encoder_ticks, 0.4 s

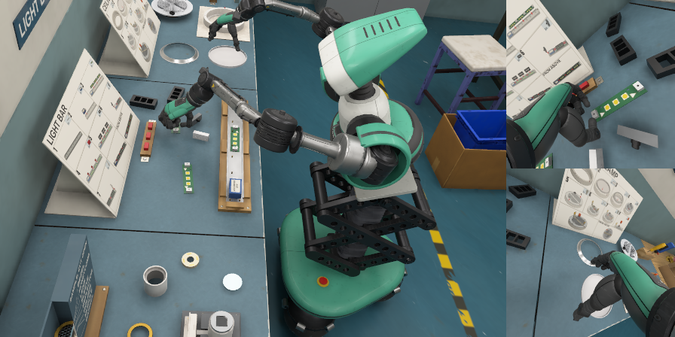R joints 140 88 -98 113 -110 88 -127, 530 -437 922, -1 0 -100, 86 -51 -1, 96, tips 15 -12 123, 21 106 124, 4 106 125, -13 107 122, -28 104 102. L joints 126 2 -110 69 76 -66 78, 671 -77 799, -1 1 -100, -100 -7 1, 13, tips 17 -27 106, 17 -67 107, 6 -44 74, -10 -40 66, -21 -39 60. Torso joints 92. Base. Camera 569 1169 1852, -10 -71 -69, -99 2 12
3644,3044,936,3334,795,3054,600,96,15,-12,123,21,106,124,4,106,125,-13,107,122,-28,104,102,3482,2069,792,2837,2908,1292,2930,13,17,-27,106,17,-67,107,6,-44,74,-10,-40,66,-21,-39,60,92,0,0,2048

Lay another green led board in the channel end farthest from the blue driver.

3643,3044,935,3334,794,3053,600,96,15,-12,123,21,106,124,4,106,125,-13,107,122,-28,104,102,3479,2061,767,2836,2904,1310,2953,11,17,-30,106,17,-65,107,6,-43,74,-10,-40,65,-22,-39,59,92,0,0,2048
